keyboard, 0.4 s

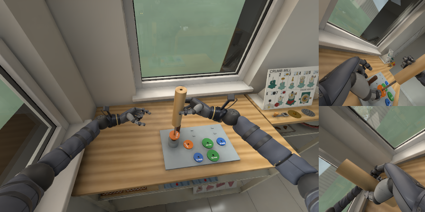R 88 415 405, -95 2 -30, -30 1 95, 39, tips 16 21 124, 24 74 125, 7 74 125, -10 43 56, -22 42 51. L -72 536 451, 94 17 -29, -30 1 -95, 43, tips 15 -7 124, 15 -86 125, 6 -44 74, -10 -40 66, -21 -39 60. Base. Camera 727, 0 70 71, 100 0 0

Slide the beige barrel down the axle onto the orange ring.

R> f80 x15 L> x1
